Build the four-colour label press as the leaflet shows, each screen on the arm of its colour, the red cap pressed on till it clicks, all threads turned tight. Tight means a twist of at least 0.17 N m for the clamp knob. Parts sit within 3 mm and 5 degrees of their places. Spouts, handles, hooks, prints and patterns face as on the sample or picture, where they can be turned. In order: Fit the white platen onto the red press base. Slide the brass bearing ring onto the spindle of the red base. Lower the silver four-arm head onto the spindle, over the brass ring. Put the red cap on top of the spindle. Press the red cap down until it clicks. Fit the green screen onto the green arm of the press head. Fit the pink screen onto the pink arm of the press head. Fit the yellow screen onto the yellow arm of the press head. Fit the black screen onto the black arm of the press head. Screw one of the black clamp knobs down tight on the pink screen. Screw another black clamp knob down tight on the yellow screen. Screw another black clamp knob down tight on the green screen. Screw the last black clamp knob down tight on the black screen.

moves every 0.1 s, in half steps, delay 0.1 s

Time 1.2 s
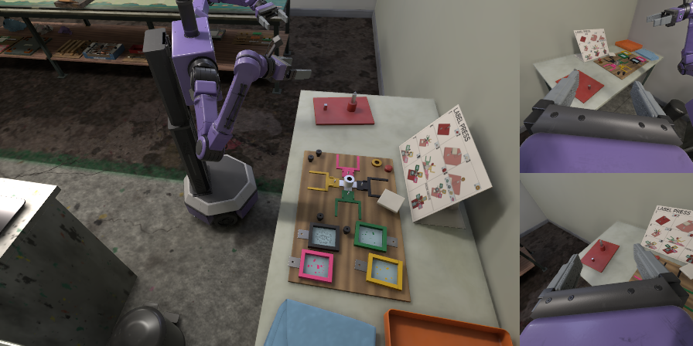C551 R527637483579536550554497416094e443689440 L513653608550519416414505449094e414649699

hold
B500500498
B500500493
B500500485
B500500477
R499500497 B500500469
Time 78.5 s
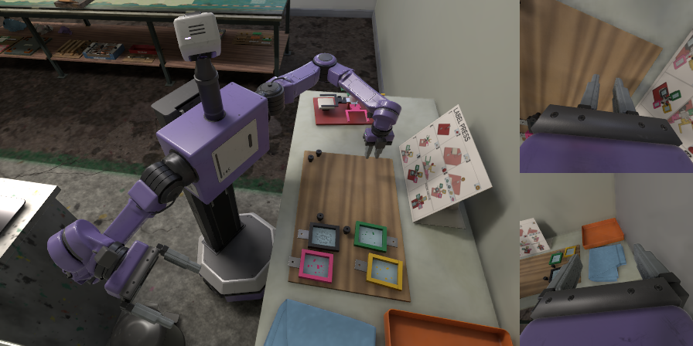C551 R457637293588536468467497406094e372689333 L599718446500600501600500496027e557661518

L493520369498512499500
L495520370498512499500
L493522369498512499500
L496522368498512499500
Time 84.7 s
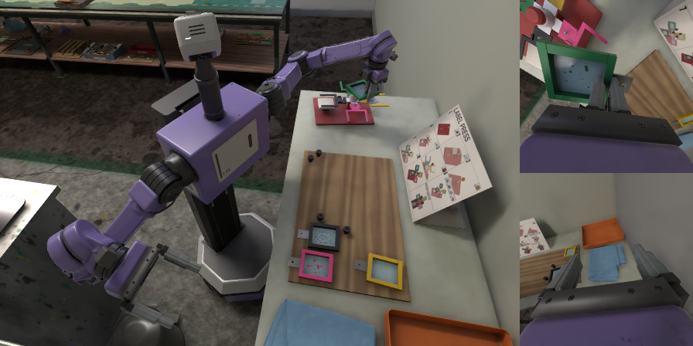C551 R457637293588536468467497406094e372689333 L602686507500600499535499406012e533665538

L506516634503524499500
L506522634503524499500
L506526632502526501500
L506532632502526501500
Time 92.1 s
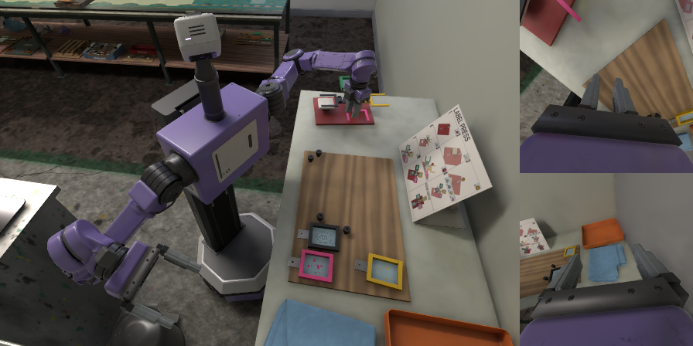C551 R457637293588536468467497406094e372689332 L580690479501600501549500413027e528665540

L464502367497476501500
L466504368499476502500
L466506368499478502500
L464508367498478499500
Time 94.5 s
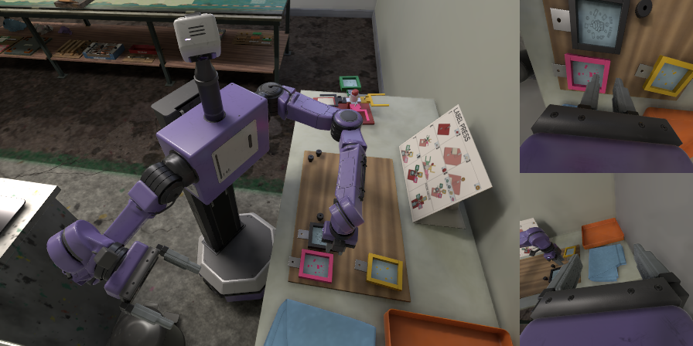C551 R457637293588536468467497406094e372689332 L546721349500600501597500475027e562662433

L493568472
L497558486
L500536494
hold
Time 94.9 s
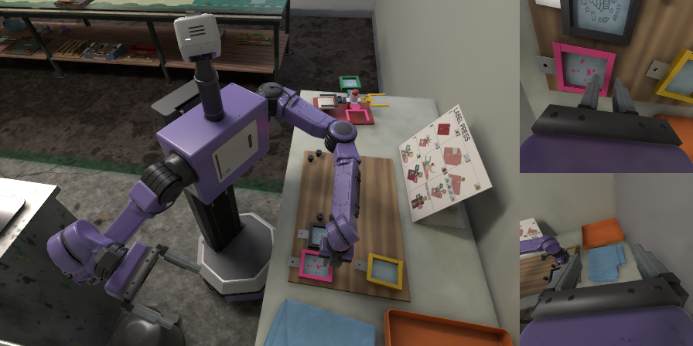C551 R457637293588536468467497406094e372689332 L545732345500600501598500478027e557668427

hold
hold
L501522498
L501542496
L501544498
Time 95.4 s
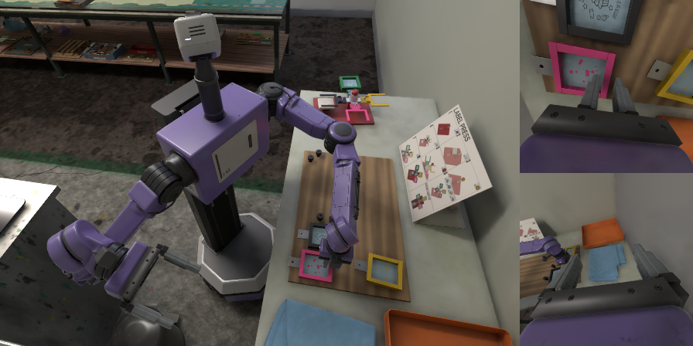C551 R457637293588536468467497406094e372689332 L545734344500600500598500478027e556670427

L501528498
L500512500
hold
hold
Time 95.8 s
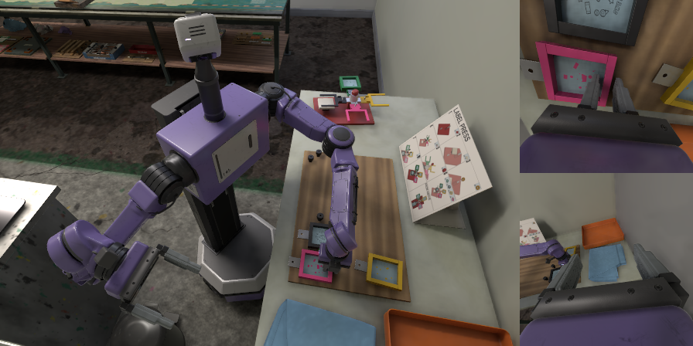C551 R457637293588536468467497406094e372689332 L545740344500600501598500478027e555673426

L500500500500498500473
hold
hold
hold
hold
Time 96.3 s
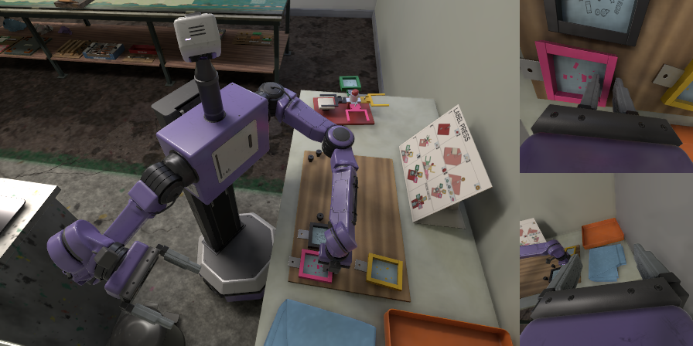C551 R457637293588536468467497406094e372689332 L545740344500600501598500479027e555673426

hold
hold
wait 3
L504476508500502500500
L507454522500506500500
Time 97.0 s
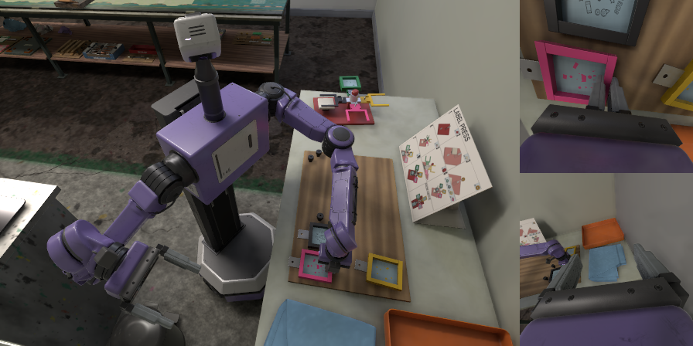C551 R457637293588536468467497406094e372689332 L545740344500600501598500479012e555673426

L517438551500514500500
L526440580499520502500
L536446603499526502500
L540454615499528502500
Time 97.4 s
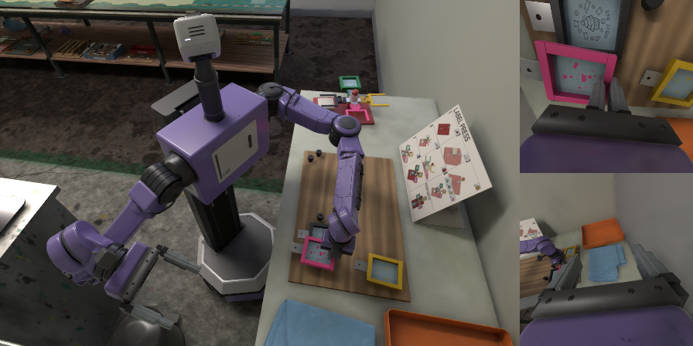C551 R457637293588536468467497406094e372689332 L548730353500600499595499470012e562668434

L542462622502530501500
L543468625502530501500e540478622
L543472627502532501500e529482622
L543474627502532501500e520484625
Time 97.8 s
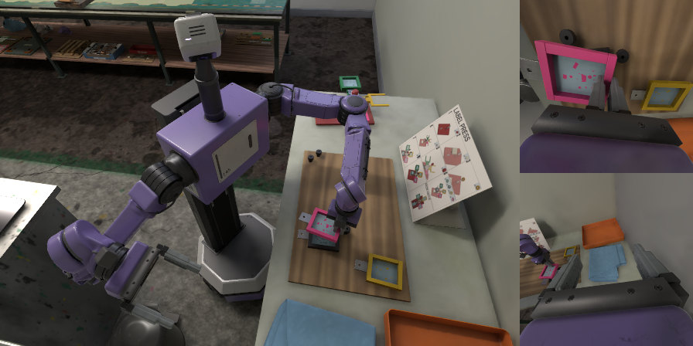C551 R457637293588536468467497406094e372689332 L555723374500600499589499454012e571664454

L543476627502532501500
L544478627502530501500
L544480627502530501500
L543482627502532501500
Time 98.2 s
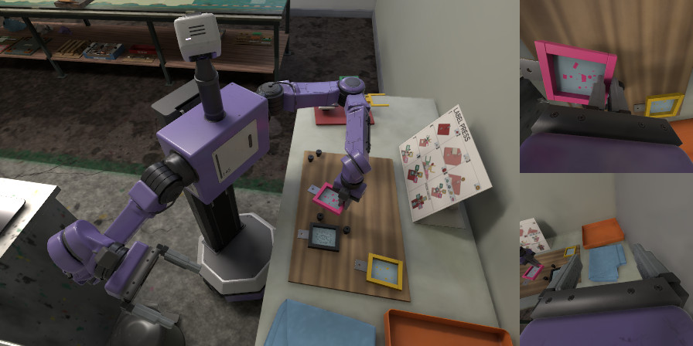C551 R457637293588536468467497406094e372689332 L563719396500600499578499438012e573661477

L543484627502532501500
L544484627500532500500
L544486627500532500500
L544486627501532498500
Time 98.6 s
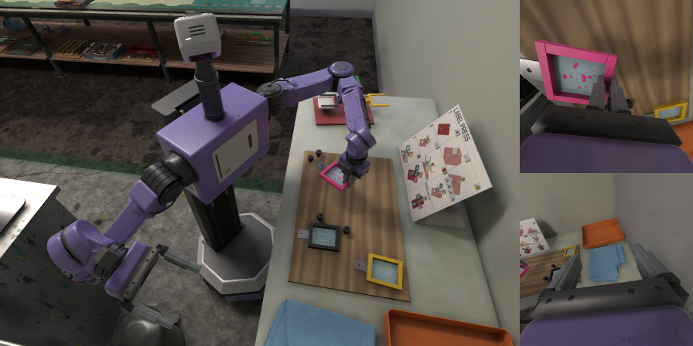C551 R457637293588536468467497406094e372689332 L571716418500600498565499424012e568659500

L543488627503532499500
L543488627502532501500
L544490627502532501500
L544492627502532501500
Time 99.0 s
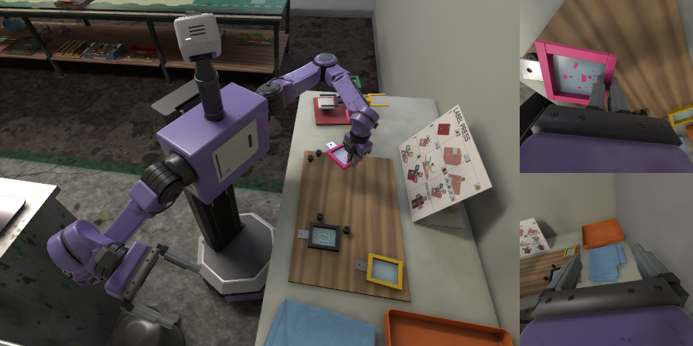C551 R457637293588536468467497406094e372689332 L578714440500600498549498413012e556660520

L544492627503532499500
L546494628501532498500e423508559
L544494629500532500500
L546496630502532501500
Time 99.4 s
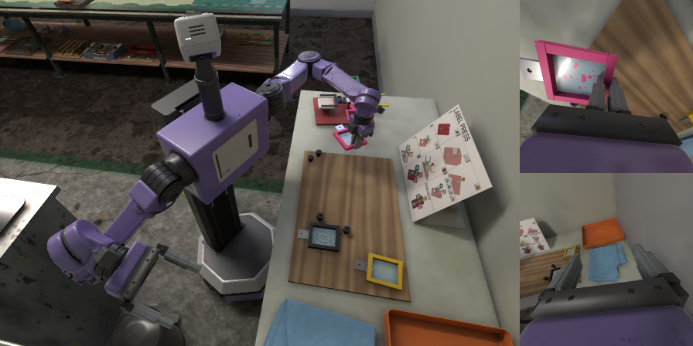C551 R457637293588536468467497406094e372689332 L586713462500600498531498405012e542663532

L544496629502532501500
L544500627503530499500
L543502620501528498500
L540504611501526498500
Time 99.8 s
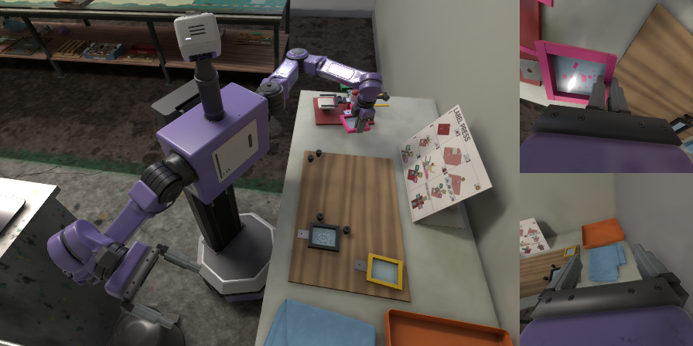C551 R457637293588536468467497406094e372689333 L593712484500600498512498401012e531663539

L534506598501524498500
L529510583503522499500
L522514566503516499500
L517518547502512501500
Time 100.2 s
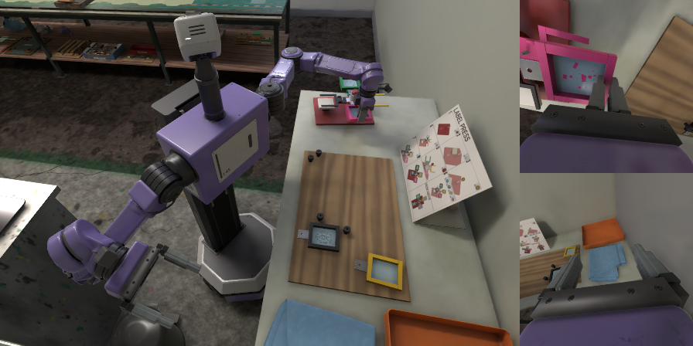C551 R457637293588536468467497406094e372689333 L599714501500600498498498400012e525663541

L509514527
hold
hold
hold
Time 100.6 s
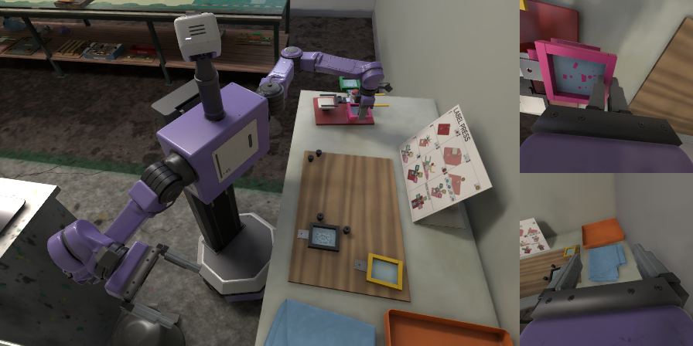C551 R457637293588536468467497406094e372689333 L601716505500600498494498400012e524663541

L500504500
L502508501
L502512501
L500514500e500498500
L498514499e497498501
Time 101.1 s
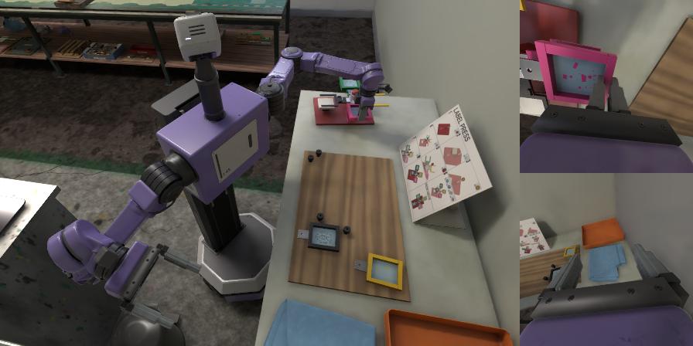C551 R457637293588536468467497406094e372689333 L601718505500600498494498400012e525663541

L498516499e497498501
L500516500
L500514500
L502512501
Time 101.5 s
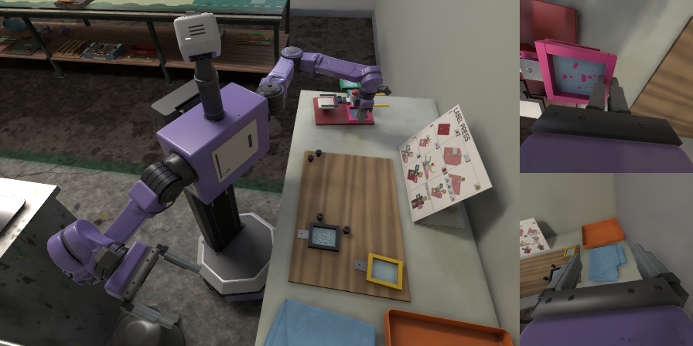C551 R457637293588536468467497406094e372689333 L601721505500600498494498400012e525663541

L500512500
hold
hold
hold
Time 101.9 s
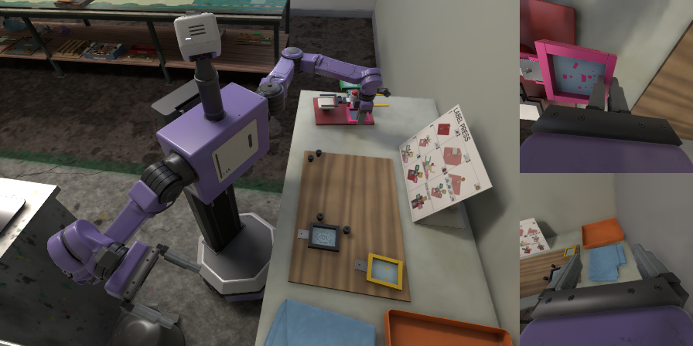C551 R457637293588536468467497406094e372689333 L601722505500600498494498400012e525663541

hold
hold
L500500500500500500515
hold
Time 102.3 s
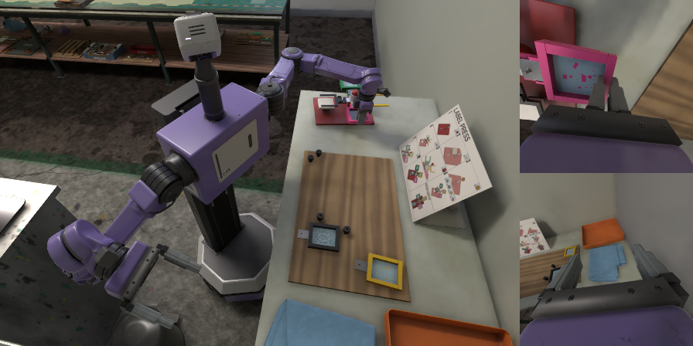C551 R457637293588536468467497406094e372689333 L601722505500600498494498400012e525663541

hold
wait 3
R500496500 L500496500
R500484500e500484500 L500484500e500482500
R500466500e500466500 L500466500e500464500
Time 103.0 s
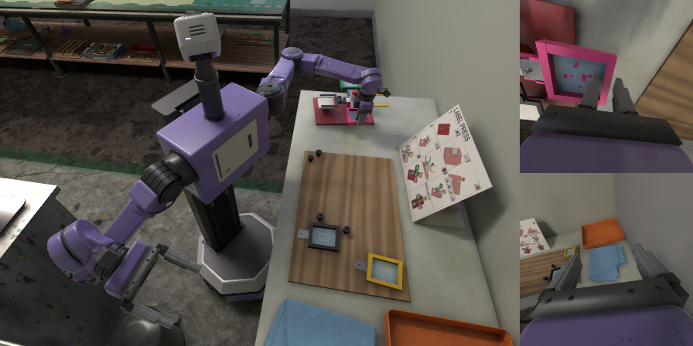C551 R457637293588536468467497406094e372689332 L601722505500600498494498400027e525663541

R500448500e501448498 L500448500e497448501
R500438500e500440496 L500438500e497446501
R500438500e500440496 L500438500e497446501
R500446500e501446498 L500446500e500448500
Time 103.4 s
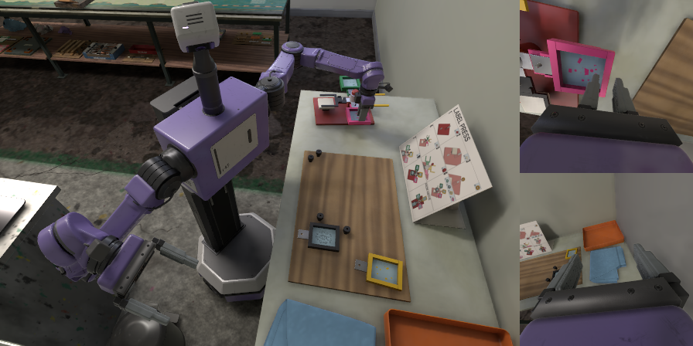C551 R457629293588536468467497406094e372681332 L601714505500600498494498400027e525656541

R500460500e500458506 L500460500e500450500
R500478500 L500478500e500466500
hold
hold
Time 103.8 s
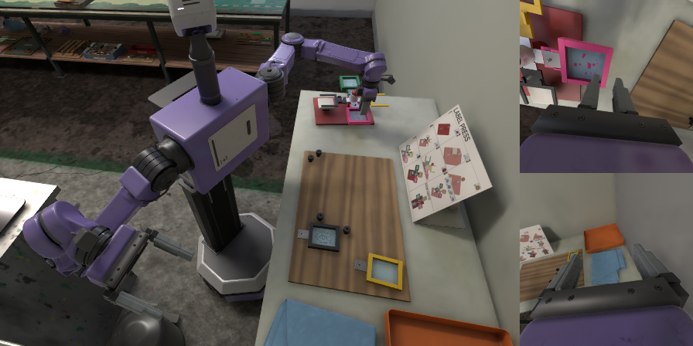C551 R457621293588536468467497406094e372673332 L601707505500600498494498400027e525647541

hold
hold
hold
L496494475500502496500
L496490447499502491500
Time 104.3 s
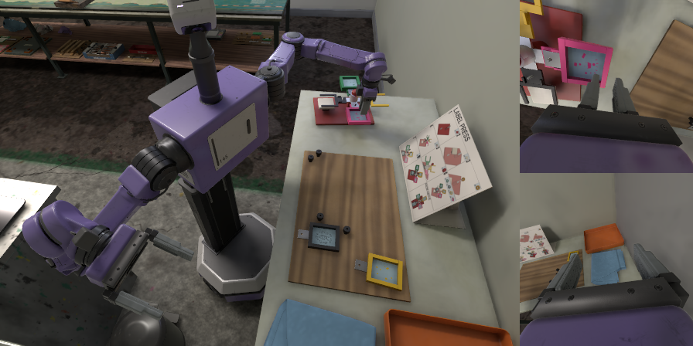C551 R457621293588536468467497406094e372673333 L601707505500600498494498400027e525647541

L494494412499504487500
L494502391499506485500
L493510376500506483500
L493514369498506482500
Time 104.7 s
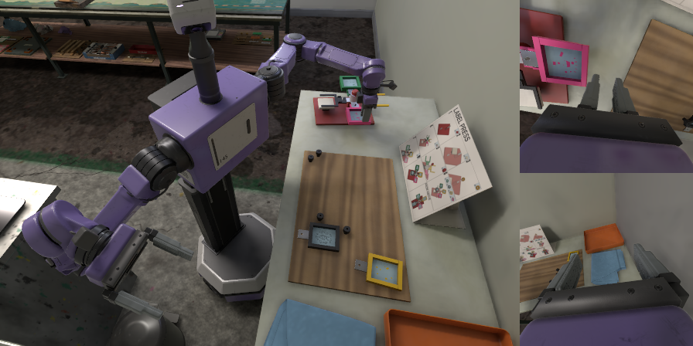C551 R457621293588536468467497406094e372673333 L600706490508600498491498400027e527648541

L492516367498506482500
L492518367496506482500
L492518367496506482500
L492520367496506482500
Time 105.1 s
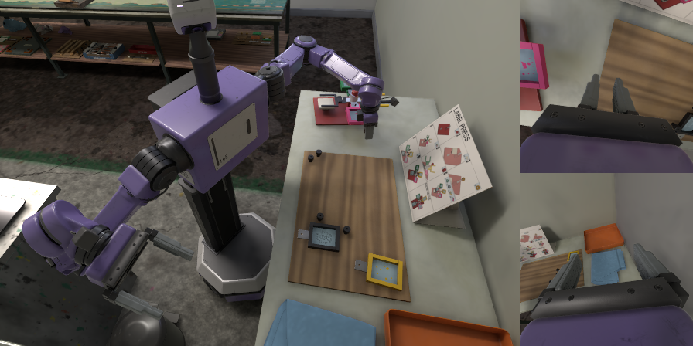C551 R457621293588536468467497406094e372673333 L599709467518598497488499401027e536649536

L492520367496506482500
L492520367497506480500
L492520367497508480500
L490522366496508482500
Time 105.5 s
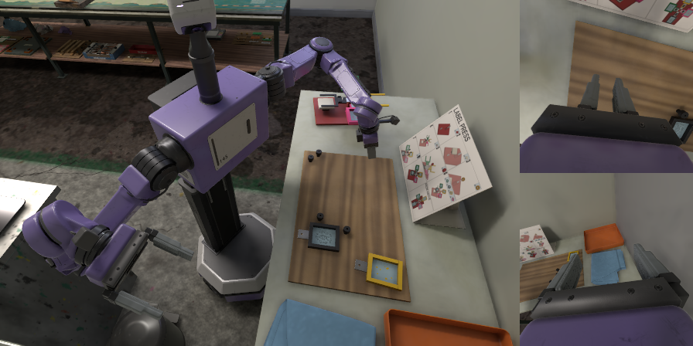C551 R457621293588536468467497406094e372673333 L597713443530595494484499401027e550647526

Re500502500 L492522367496508482500e577496396
L491524369496506482500
L492524367496506482500
L492524367496506482500
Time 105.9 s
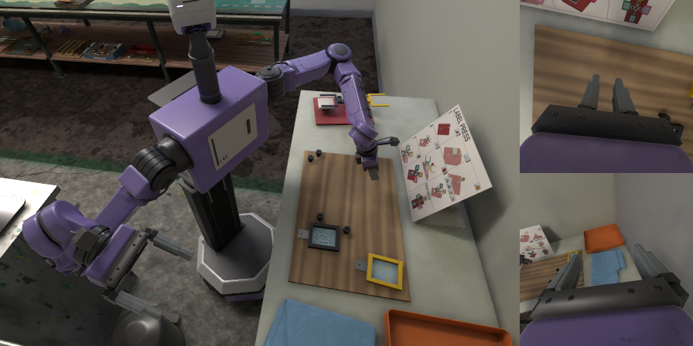C551 R457621293588536468467497406094e372673333 L596717420540591492480500402027e564645508

L492522367496506482500
L492522367494506481500
L492524367494506481500
L492524367494508481500
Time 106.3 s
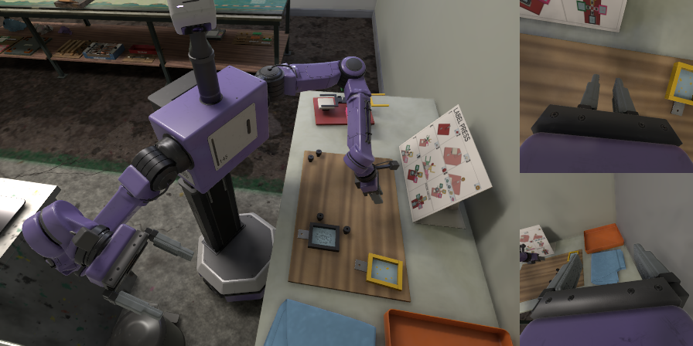C551 R457621293588536468467497406094e372673332 L594721397549586488476500403027e572646486

L492526367495508483500
L493524369495506483500
L492524378495506483500
L493522386494506483500
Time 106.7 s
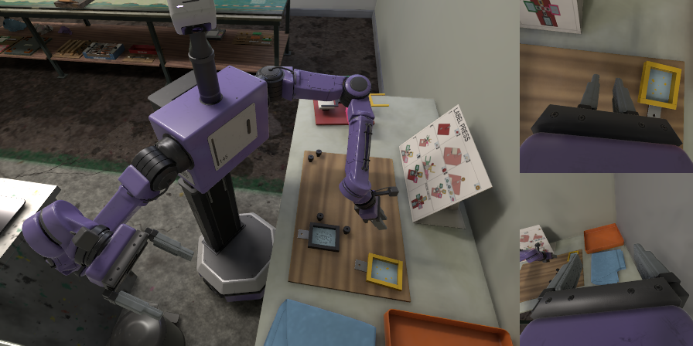C551 R457621293588536468467497406094e372673332 L593725374557580484472500404027e573650463

L494520402495506485500
L495518415496504488500
L498518431497504490500
L499516446496502492500
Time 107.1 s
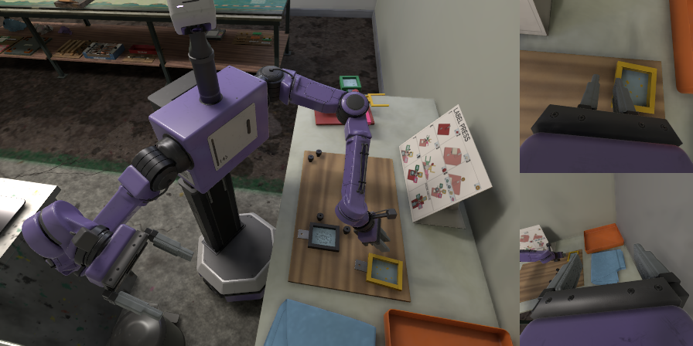C551 R457621293588536468467497406094e372673332 L592729356563575480469500405027e568654446

L501510468498502495500
L501504485
hold
hold
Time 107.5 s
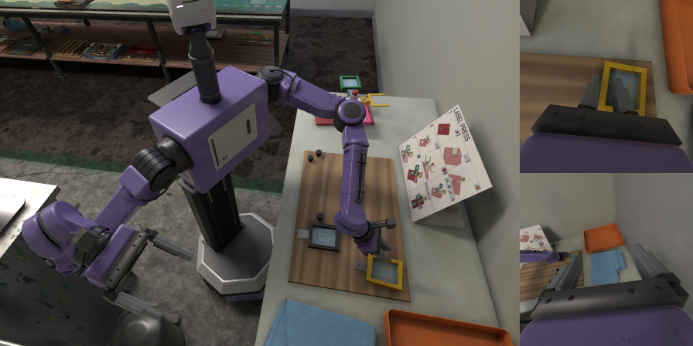C551 R457621293588536468467497406094e372673332 L591730351565573478468500405027e564657439

hold
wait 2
L500522500
L500542500
L500546500
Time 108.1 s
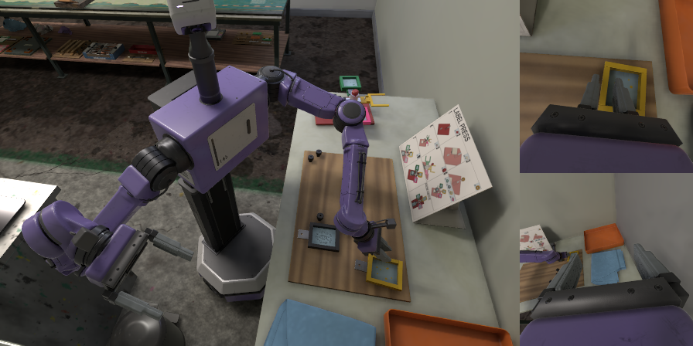C551 R457621293588536468467497406094e372673332 L592731351565573478468500405027e564657439

L501530498
L500514500
hold
hold
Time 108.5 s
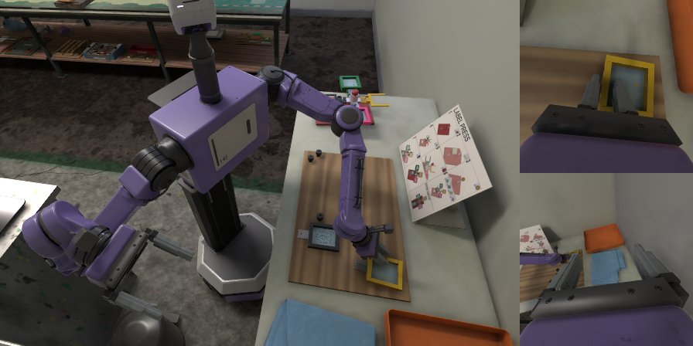C551 R457621293588536468467497406094e372673332 L592737350565573478468500405027e562661438

L502500501500500500473
hold
hold
L500500500
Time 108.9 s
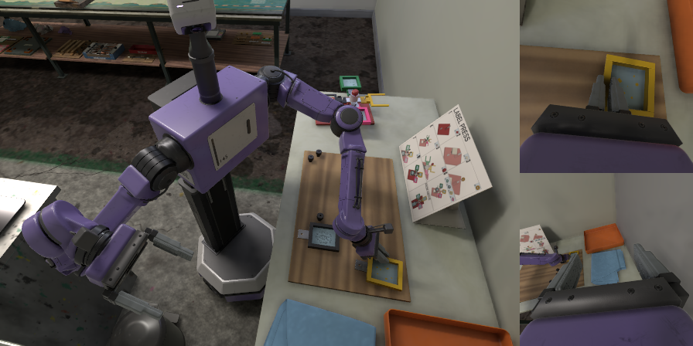C551 R457621293588536468467497406094e372673332 L592737350565573478468500405012e562661438

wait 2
L502476511
L505454525500498500500
L514440559e538462563
L519444588500496500500
L526452614500496500500
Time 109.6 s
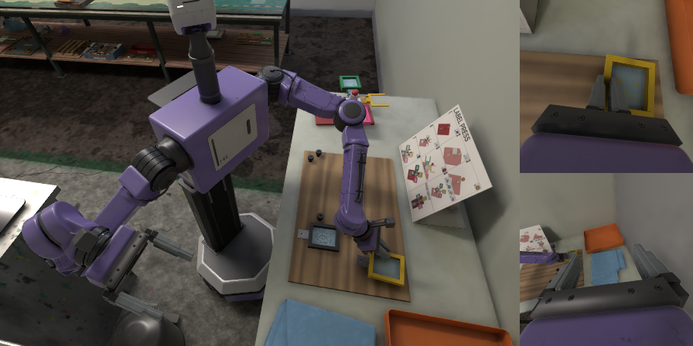C551 R457621293588536468467497406094e372673332 L592732354565573479469500405012e566657442

L528460626500494500500
L530468631
L530472633502494501500
L530476633502494501500
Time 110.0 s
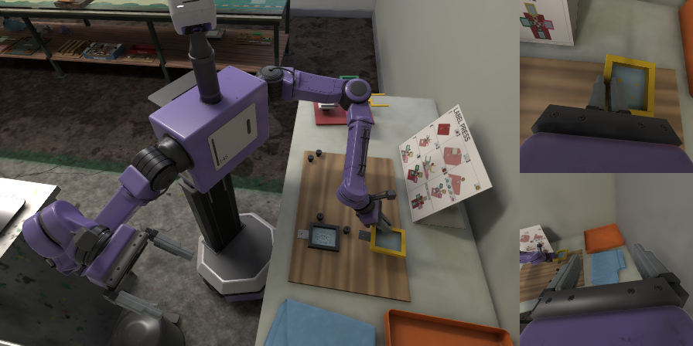C551 R458621293588536468467497406094e372673332 L597724375566573480471500404012e572650462

L530476633500494500500
L529480635500494500500
L531480635500494500500
L531482635500494500500
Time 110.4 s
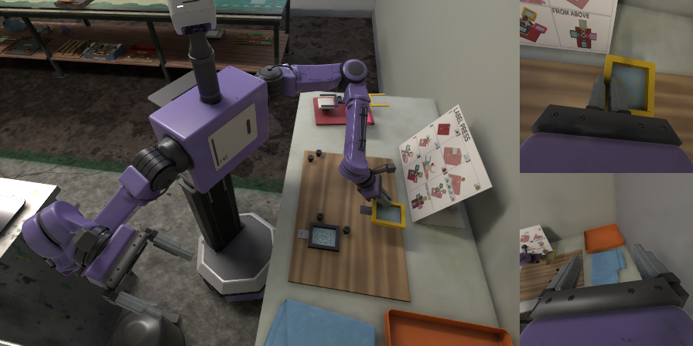C551 R457621293588536468467497406094e372673332 L602720398566573482474500403012e572647485

L529484635
L529486635500494500500
L530486633
L530486633500494500500
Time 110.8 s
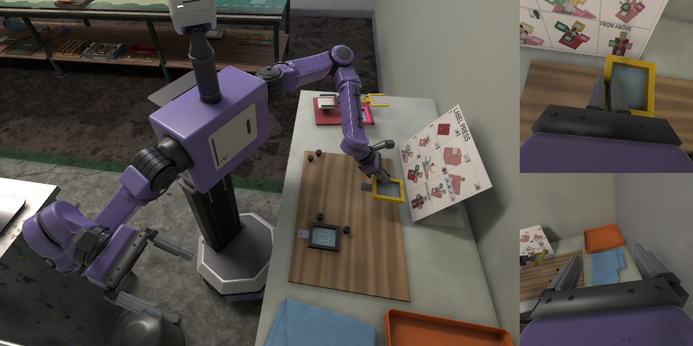C551 R457621293588536468467497406094e372673332 L607717422566573484477500403012e564646509

L530488633500494500500
L530488633500494500500
L530490633e402510579
L530488633501494498500e402506568
